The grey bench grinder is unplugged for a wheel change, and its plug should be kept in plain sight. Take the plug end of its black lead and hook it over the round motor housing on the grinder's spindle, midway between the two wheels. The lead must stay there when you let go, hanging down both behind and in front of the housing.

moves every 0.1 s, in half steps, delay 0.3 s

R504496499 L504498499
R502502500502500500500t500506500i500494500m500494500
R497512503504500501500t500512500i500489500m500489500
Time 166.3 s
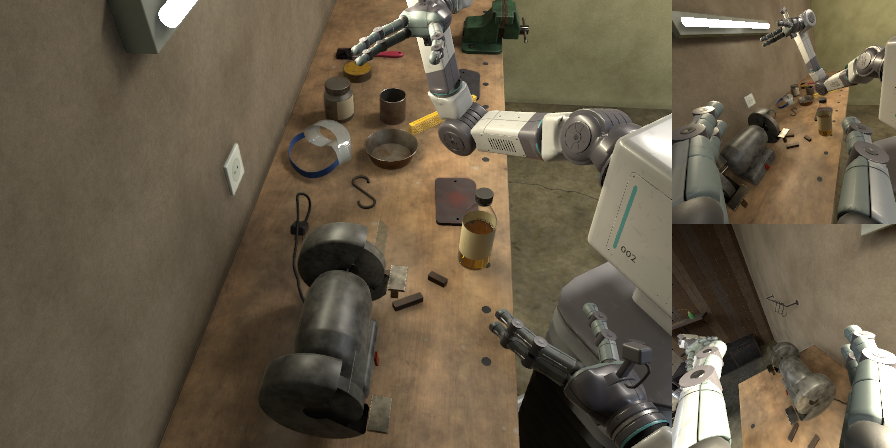C545 R517621471447511416419521555126t500425646i512574647m488574647e565706530 L559657359468507594591529529126t500575645i512426647m488426647e633728303

R487530507510498499500t500511500i500489500m500489500
R477548514516496498500t500509499i500490499m500490499
R468564519520496497500t500507500i500489500m500489500
R460578522524496498500t500506500i500489500m500489500
R456584523526494498500t500506500i500488500m500488500
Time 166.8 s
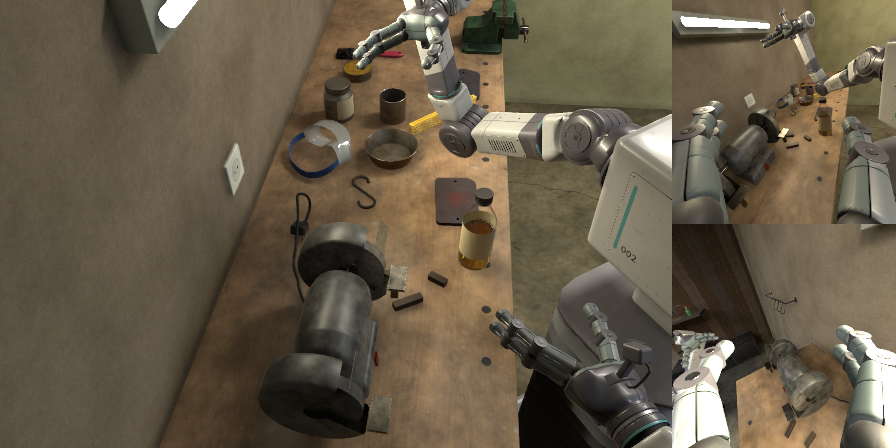C545 R516625472447514416419519555111t500436646i512563647m488563647e566707530 L559657359468507594591529529126t500575645i512426647m488426647e633728303

R458584523526494498500t500506500i500489500m500489500
R458584523526494496500t500507500i500489500m500489500
R456586523528494495500t500508500i500490500m500490500
R458582523528492497500t500509500i500495500m500495500
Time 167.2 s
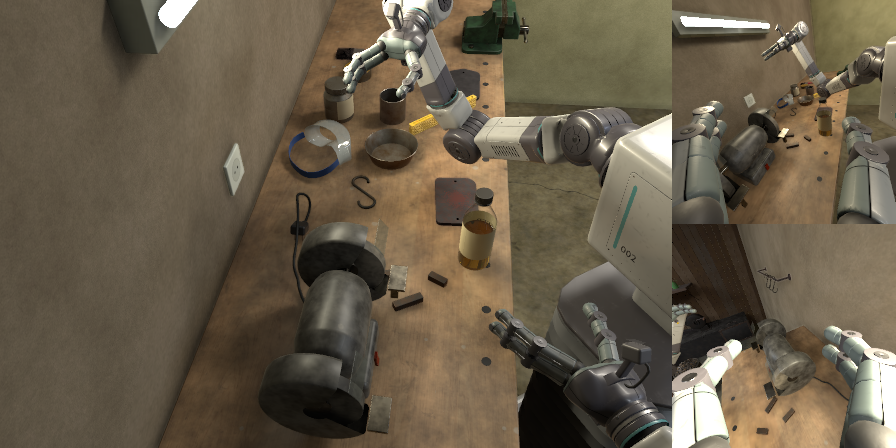C545 R507641477451529418417512554089t500444646i512550647m488550647e569712529 L559657359468507594591529529126t500575645i512426647m488426647e633728303

R456584523526492498500t500509500i500496500m500496500
R456586523526492496500t500509500
R458584523526492496500t500501500i500496500m500496500
R456586523526492496500t500509499i500490499m500490499
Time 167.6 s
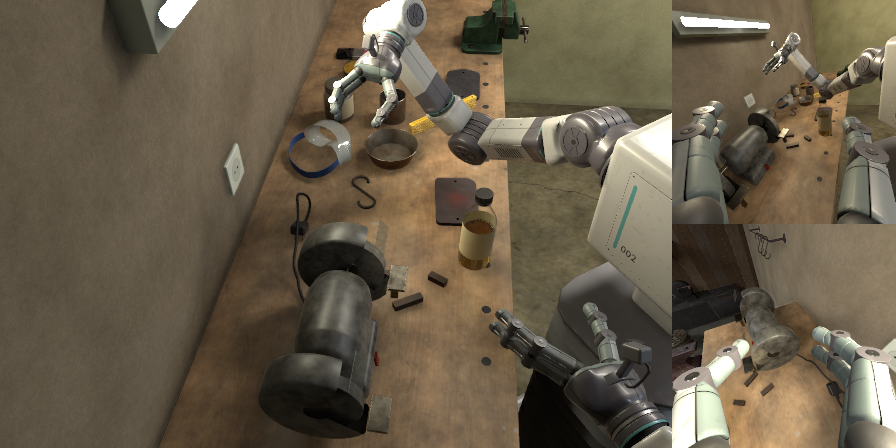C545 R497660482456545422414504551069t500453646i512538647m488538647e572714530 L559657359468507594591529529126t500575645i512426647m488426647e633728303

R456586523526490496500t500501500i500499500m500499500
R456582523526490496500t500510498i500495499m500495499
R456584523526490496500t500499500i500504500m500504500e491482506
R456586523526490496500t500499500i500504500m500504500
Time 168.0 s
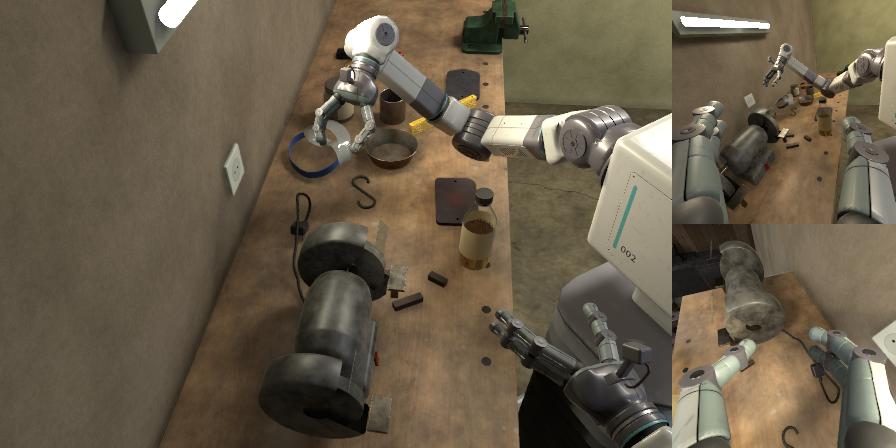C545 R488680487462560429411498546056t500460646i512534647m488534647e574712532 L559657359468507594591529529126t500575645i512426647m488426647e633728303

R458584521524490496500
R456584523524488496500
R456584523523488494500
R458578521523490494500
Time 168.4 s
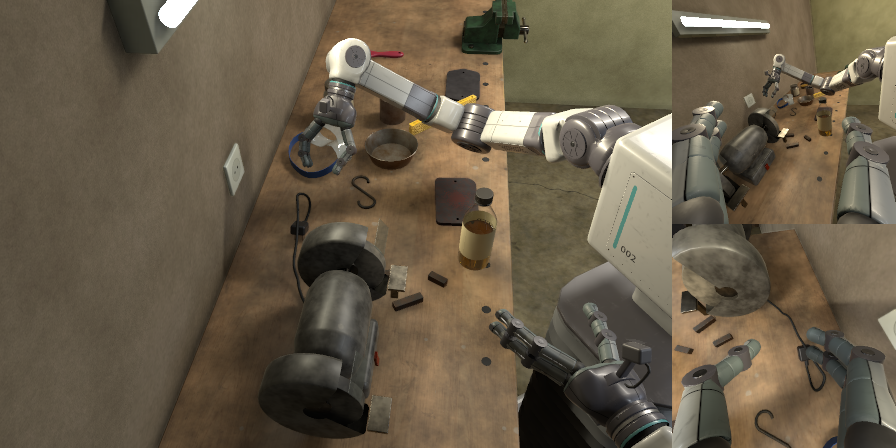C545 R478698493470573439407494537053t500464645i512534646m488534646e573709534 L559657359468507594591529529126t500575645i512426647m488426647e633728303

R463570518519492495500e469484485
R475550515514492497500
R485534508510494498500
R493516504506498500500
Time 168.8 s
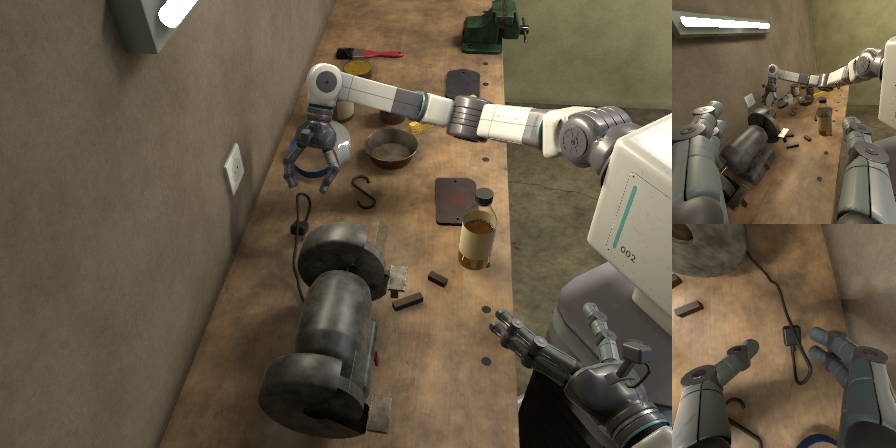C545 R468717498479584450404493528056t500463645i512536646m488536646e568702535 L559657359468507594591529529126t500575645i512426647m488426647e633728303

hold
R504496499
hold
hold
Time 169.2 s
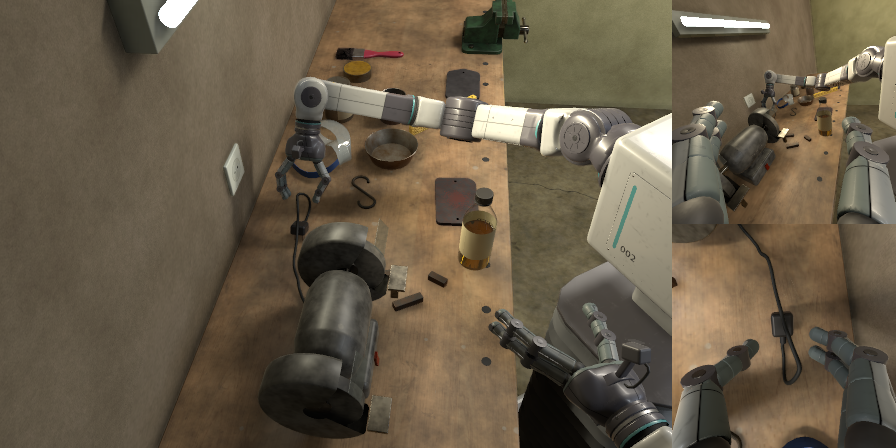C545 R464726500483588455403493523056t500463645i512536646m488536646e564701532 L559657359468507594591529529126t500575645i512426647m488426647e633728303

hold
hold
R506494499
hold
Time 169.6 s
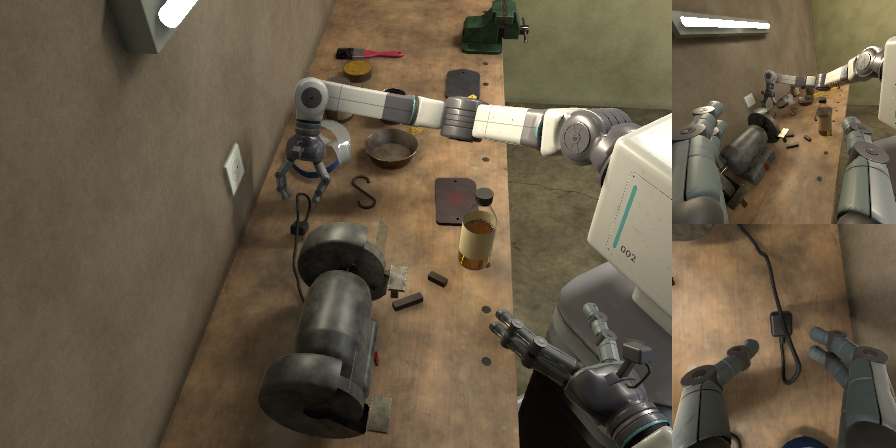C545 R464726500482588456403492523056t500463645i512536646m488536646e565701532 L559657359468507594591529529126t500575645i512426647m488426647e633728303

R506494499
hold
hold
R500506492t500501500i500499500m500499500
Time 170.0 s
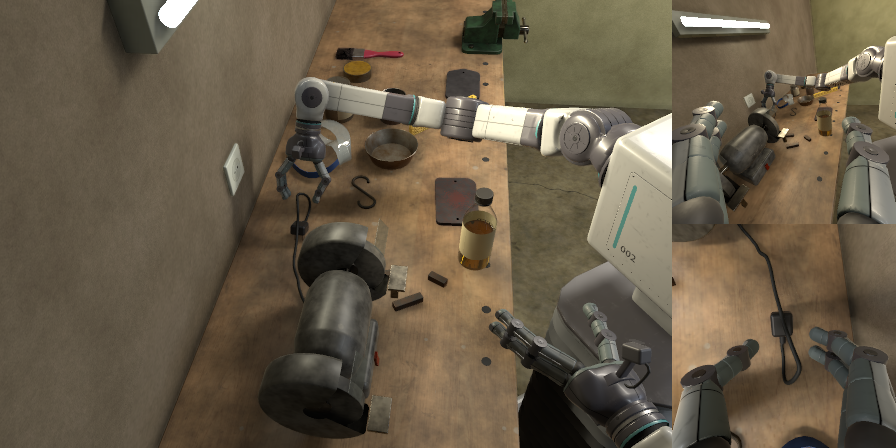C545 R464726500482588456403492523056t500463645i512536646m488536646e565701532 L559657359468507594591529529126t500575645i512426647m488426647e633728303

R499520486t500503500i500498500m500498500
R498534478t500506500i500495500m500495500
R498542474t500502500i500499500m500499500
R497546470500502502500t500499500
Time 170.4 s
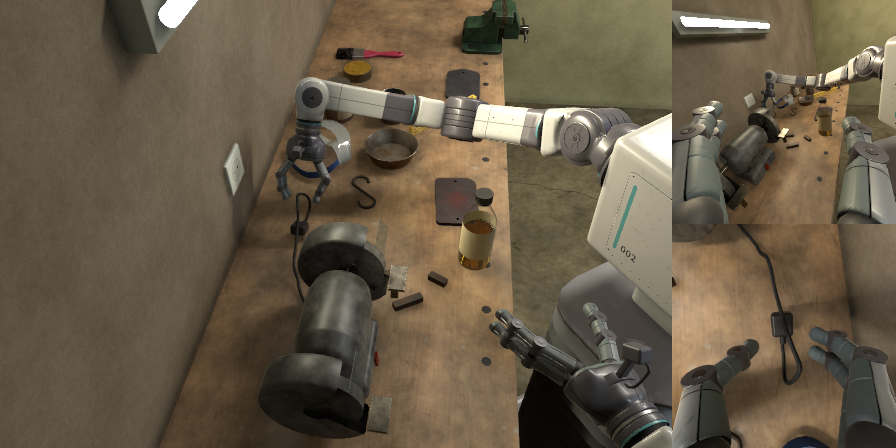C545 R464726500482588456403492523056t500463645i512536646m488536646e565701532 L559657359468507594591529529126t500575645i512426647m488426647e633728303

R497544472
R496536476
R498524482
R501512489
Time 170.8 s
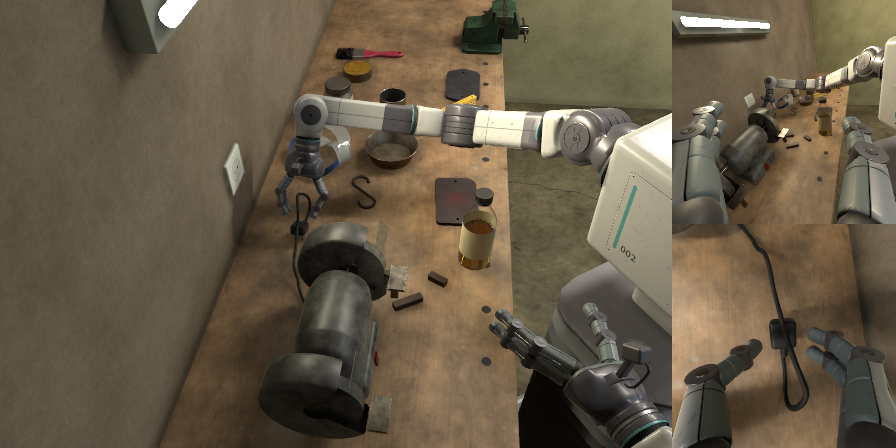C545 R463735495482588456403492524050t500466645i512533646m488533646e565705530 L559657359468507594591529529126t500575645i512426647m488426647e633728303

hold
hold
Rt500503500i500497500m500497500
R502496500t500505500i500495500m500495500
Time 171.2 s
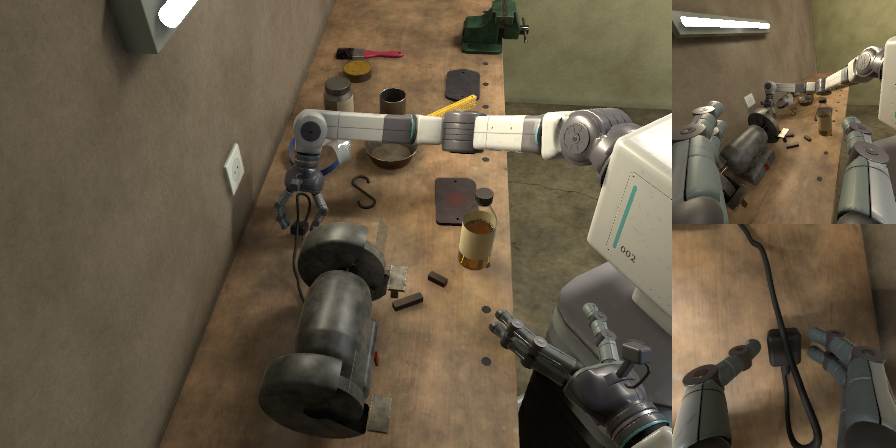C545 R462742491482588456403492524052t500465645i512534646m488534646e565707528 L559657359468507594591529529126t500575645i512426647m488426647e633728303

hold
Rt500505500i500495500m500495500
Rt500505500i500495500m500495500
Rt500505500i500495500m500495500
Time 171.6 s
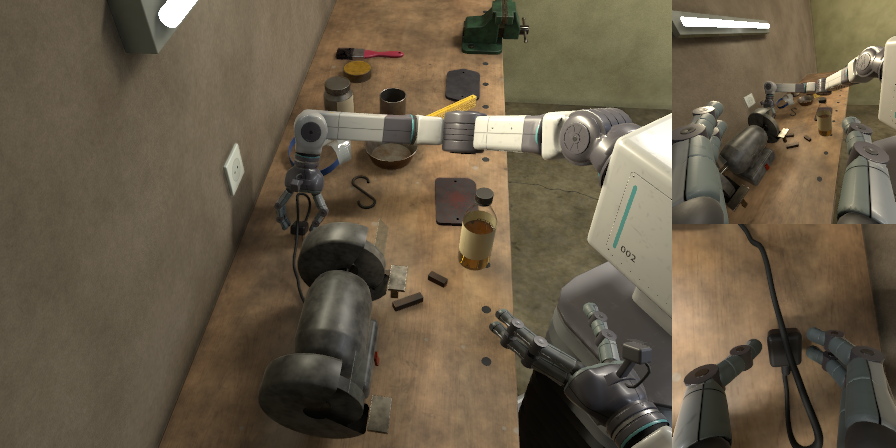C545 R462742491482588456403492524047t500468645i512532647m488532647e564708528 L559657359468507594591529529126t500575645i512426647m488426647e633728303

Rt500505500i500495500m500495500
Rt500501500i500499500m500499500
Rt500504499i500497499m500498499
Rt500507498i500495499m500495499
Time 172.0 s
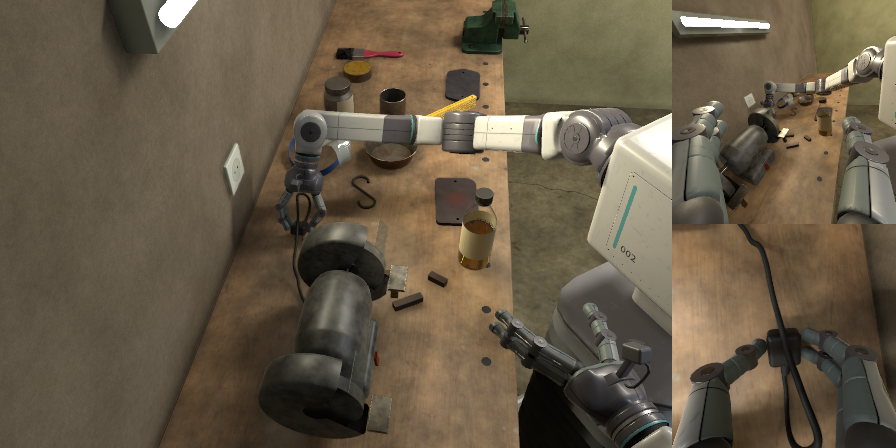C545 R462742491482588456403492524037t500473645i512527647m488526647e564708528 L559657359468507594591529529126t500575645i512426647m488426647e633728303

R504494499t500508497i500494498m500494498
R503486497t500508498i500494499m500493499e497504495
R503472495e492500494
R502450491
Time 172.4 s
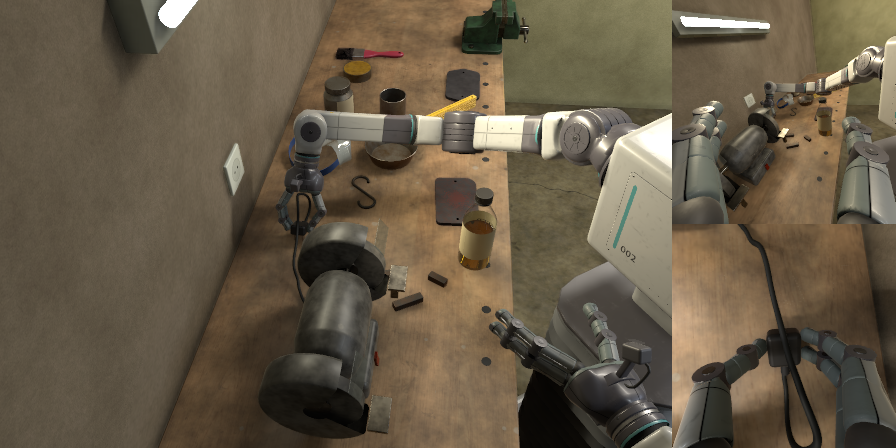C545 R462742491482588456403492524035t500474646i512526647m488526647e564708528 L559657359468507594591529529126t500575645i512426647m488426647e633728303

R501430487t500508498
R500422485
R500424485
R501442489
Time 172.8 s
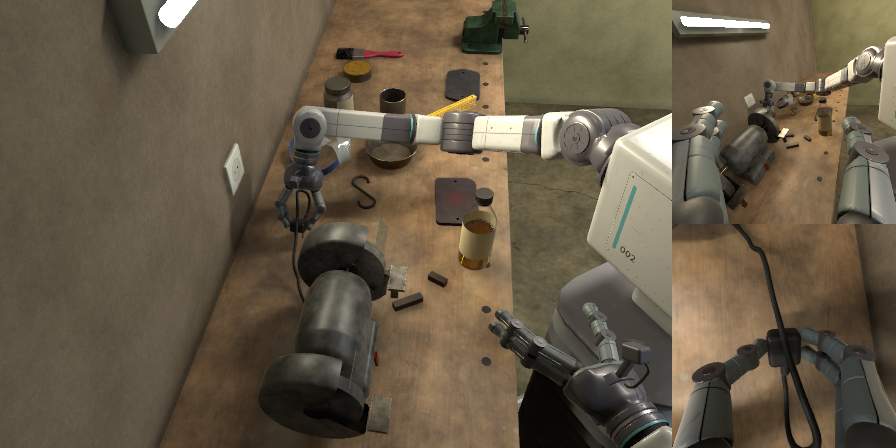C545 R461737490482588456403492524034t500474645i512525647m488525647e563707528 L559657359468507594591529529126t500575645i512426647m488426647e633728303

R502462493
R503478497
hold
hold
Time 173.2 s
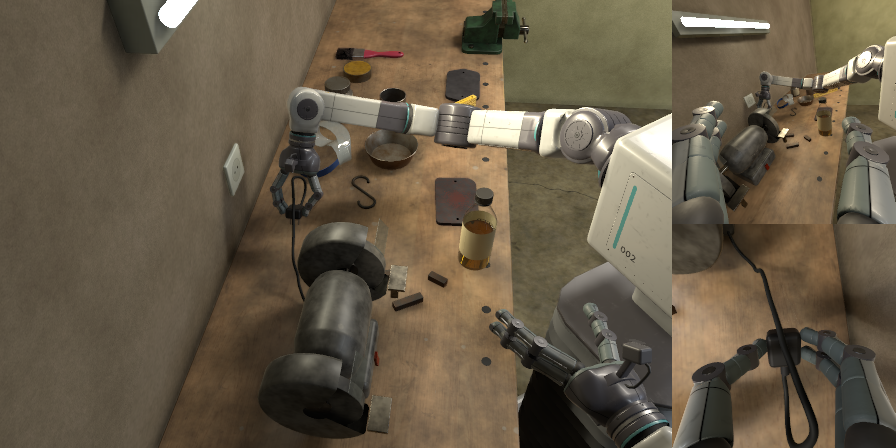C545 R461723487481588456403492524034t500474645i512525647m488525647e560702528 L559657359468507594591529529126t500575645i512426647m488426647e633728303

hold
hold
Re503478514
Re507456527
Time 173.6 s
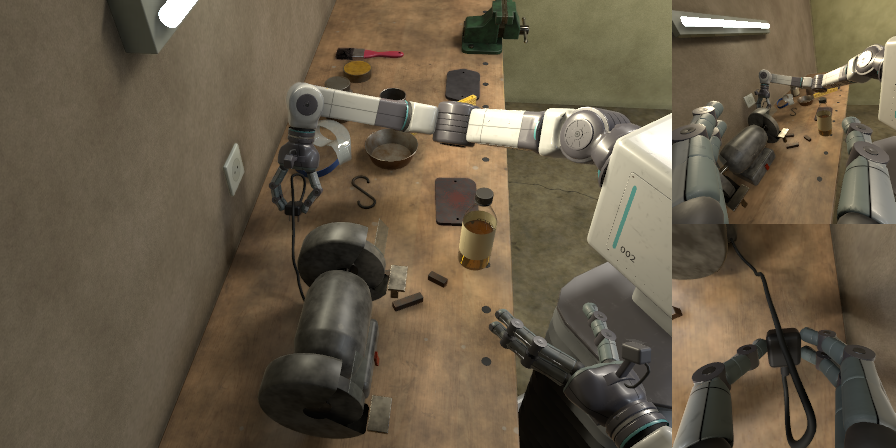C545 R461721487482588456403492524034t500474645i512525647m488525647e559701528 L559657359468507594591529529126t500575645i512426647m488426647e633728303

R504494501e507448529
Re505454521
Re504456517
Re503460514
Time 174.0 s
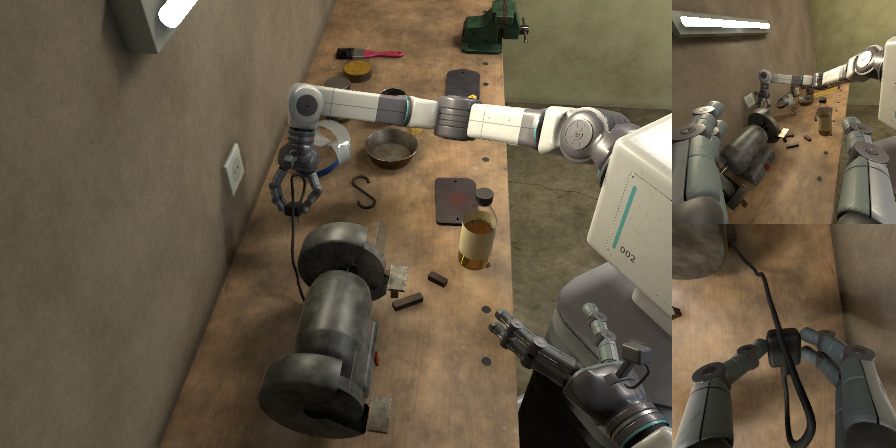C545 R461721487482588456403492524034t500474645i512525647m488525647e560696531 L559657359468507594591529529126t500575645i512426647m488426647e633728303

Re501462510
Re502468508
Re499474504
Re499480502
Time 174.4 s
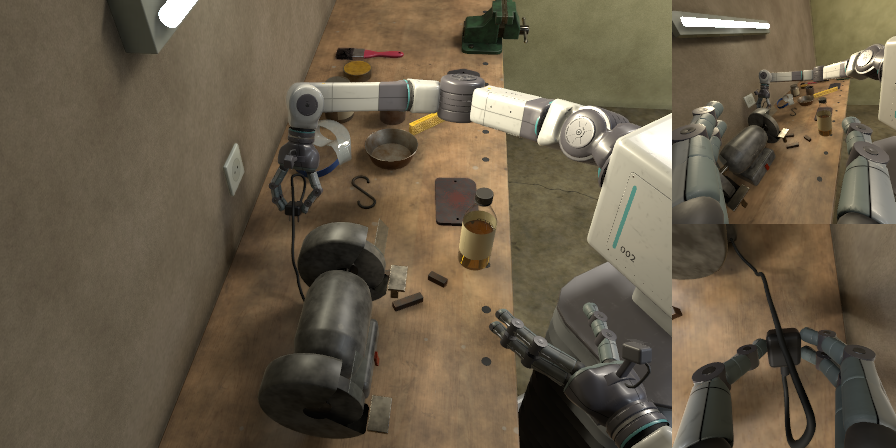C545 R461721487482588456403492524034t500474645i512525647m488525647e562687535 L559657359468507594591529529126t500575645i512426647m488426647e633728303

Re496480501
Re498482500
hold
Re498484500
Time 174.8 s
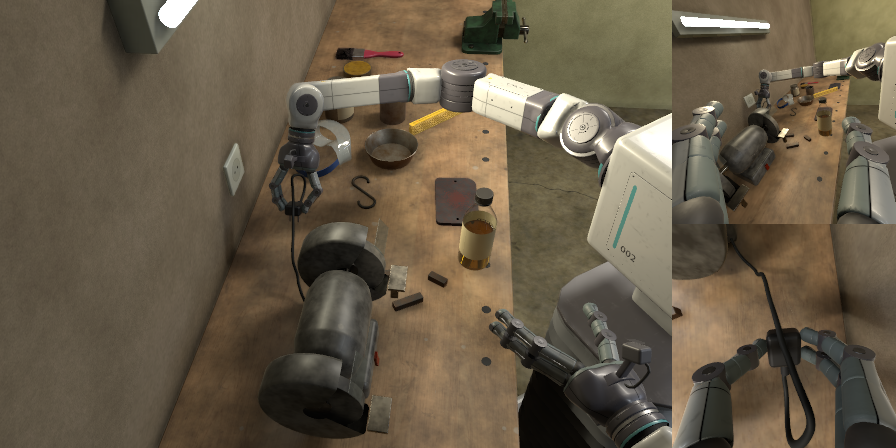C545 R461721487482588456403492524034t500474645i512525647m488525647e562679537 L559657359468507594591529529126t500575645i512426647m488426647e633729303

hold
hold
hold
hold
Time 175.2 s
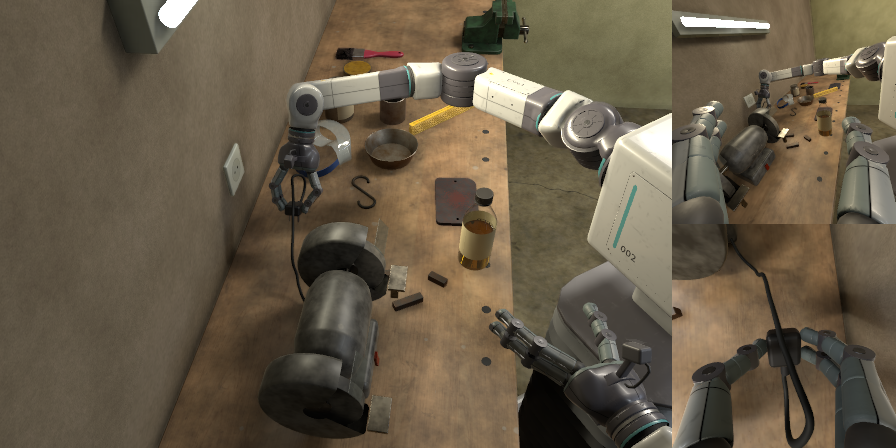C545 R461722487482588456403492524034t500474645i512525647m488525647e563676538 L559657359468507594591529529126t500575645i512426647m488426647e633728303

hold
R501488489500504500500
R500478477500508498500
R500460459499512496500
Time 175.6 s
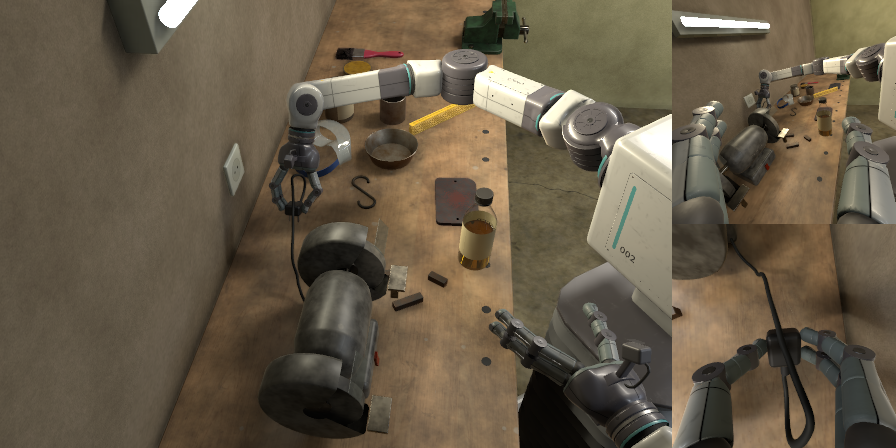C545 R461721487482588456403492524034t500474645i512525647m488525647e563675538 L559657359468507594591529529126t500575645i512426647m488426647e633729303

R498446443498518492500
R496434429496522491500
R495426417496526491500
R495424415495526489500
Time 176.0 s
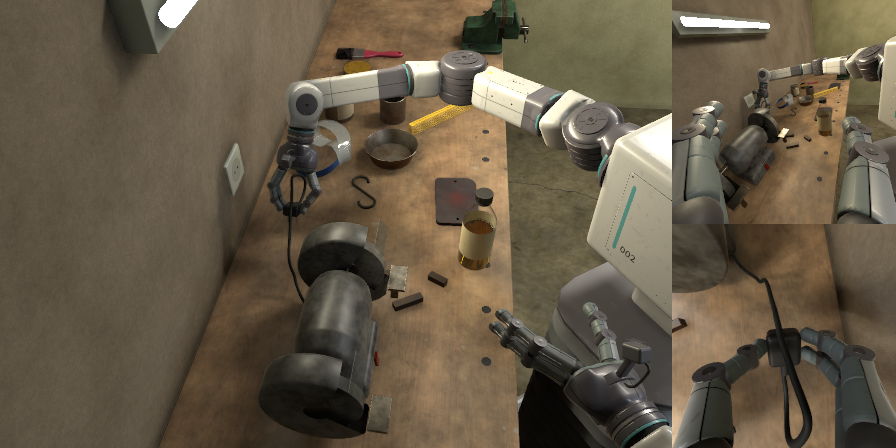C545 R460718482481588457405493529034t500474645i512525647m488525647e561675537 L559657359468507594591529529126t500575645i512426647m488426647e633729303

R496424412495528489500
R501430413495528489500
R506434410495530489500
R511440406495532489500
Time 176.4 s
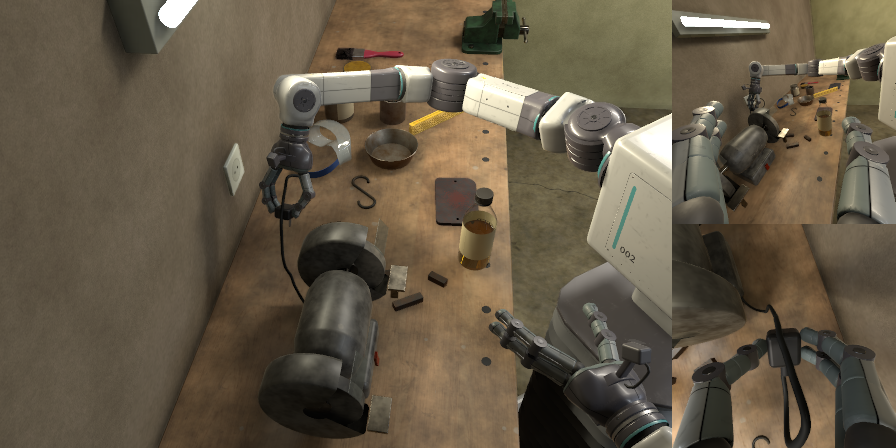C545 R459704466480588457411502546034t500474645i512525647m488525647e553676530 L559657359468507594591529529126t500575645i512426647m488426647e633729303

R517446405495534487500e462480448
R522448400493534487500
R523450401493534487500i500493498
R524456401493534487500
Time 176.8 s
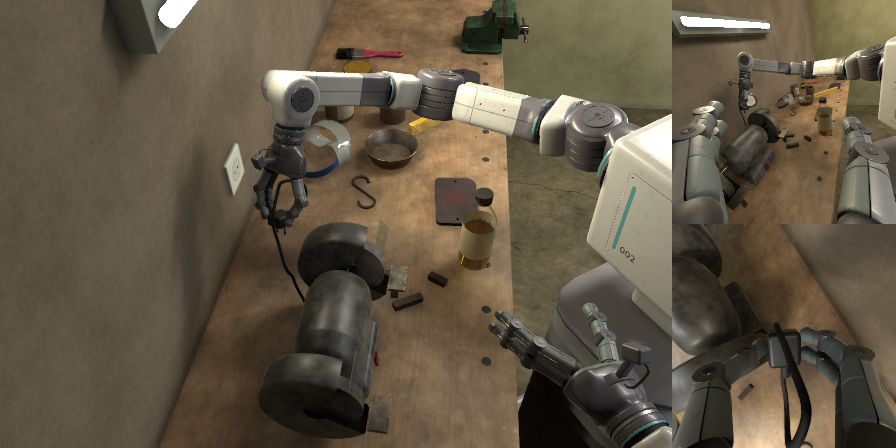C545 R459690445478589460426512566034t500474645i512526647m488525647e543673517 L559657359468507594591529529126t500575645i512426647m488426647e633729303

R528458400493534487500
R537466400493536487500
R543474402493536487500
R548480403495534487500
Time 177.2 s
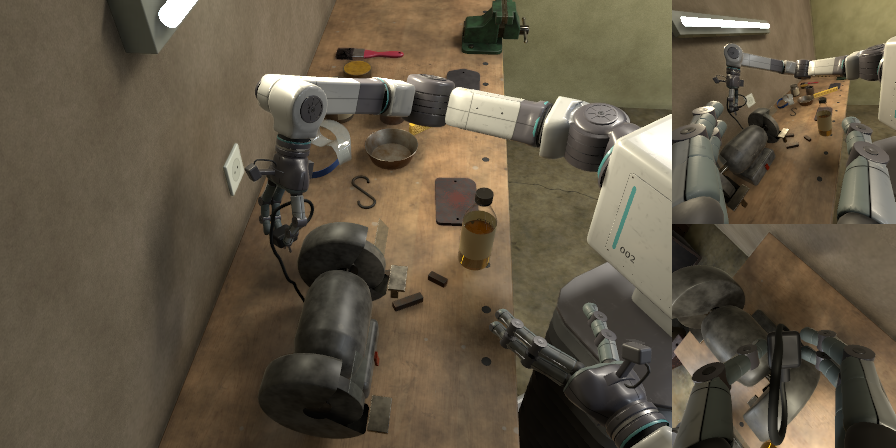C545 R463682427477589461443520579034t500474645i512526647m488525647e538670509 L559657359468507594591529529126t500575645i512426647m488426647e633729303

R550484405495532487500
R546488414493530489500
R542490423493526489500
R531490445496518493500
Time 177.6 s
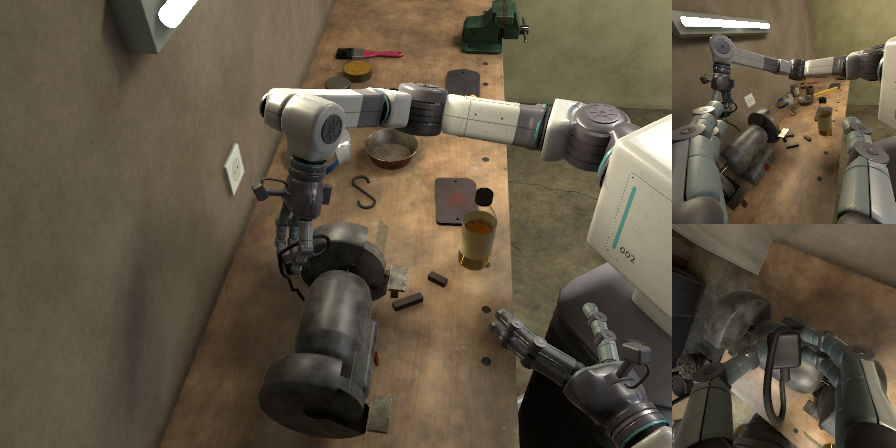C545 R470677407477590463467528590034t500474645i512526647m488525647e533667497 L559657359468507594591529529126t500575645i512426647m488426647e633729303

R522490464499512496500
R513492484500506498500
hold
hold
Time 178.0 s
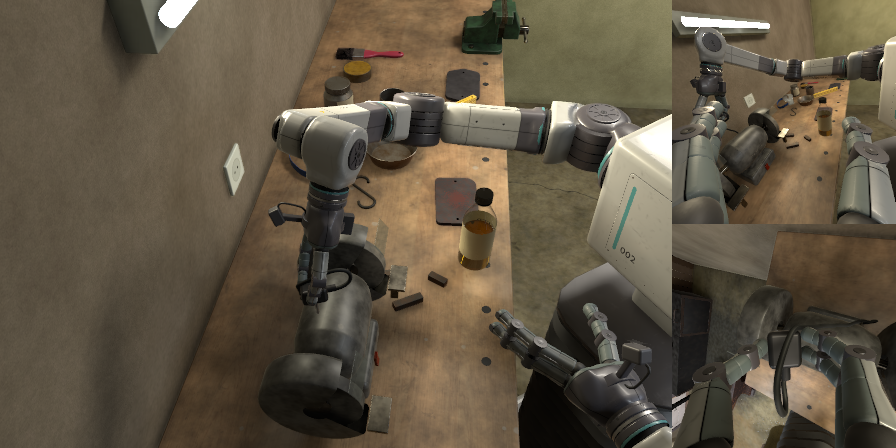C545 R478676391477590464486533593034t500475645i512527647m488525647e530666487 L559657359468507594591529529126t500575645i512426647m488426647e633729303

hold
R513500495498504500500
R526506489498508499500
R547514482499514494500
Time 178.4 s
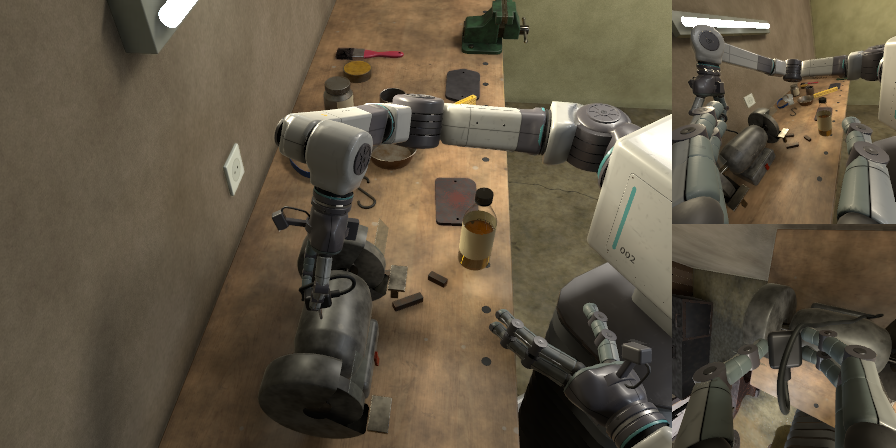C545 R479676389477591465489534594034t500475645i512527647m488526647e530665485 L559657359468507594591529529126t500575645i512426647m488426647e633729303

R564520476498518492500
R581530469496522491500
R587538468496524491500
R583546471498520490500
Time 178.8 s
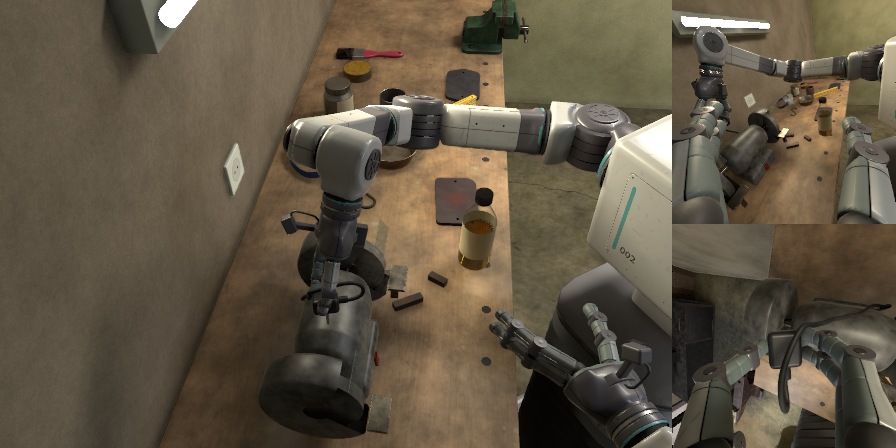C545 R486679386477591465497535594034t500475645i512527647m488526647e530667485 L559657359468507594591529529126t500575645i512426647m488426647e633729303

R573554478498514492500
R564564484499506494500
R557570490499502494500
R548568492
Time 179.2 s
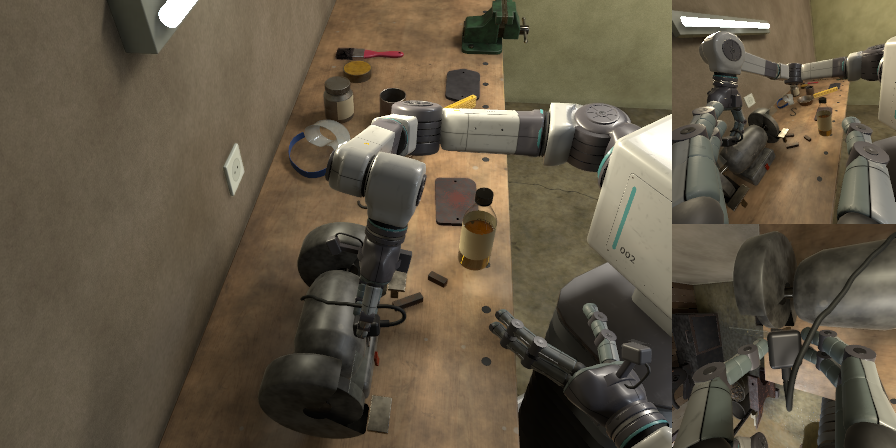C545 R502688380477591466514537592034t500475645i512526647m488526647e530672485 L559657359468507594591529529126t500575645i512426647m488426647e633729303

R540572496t500508498i500497499m500491498
R532566496
R525562500500502502500
R519558501501502504500
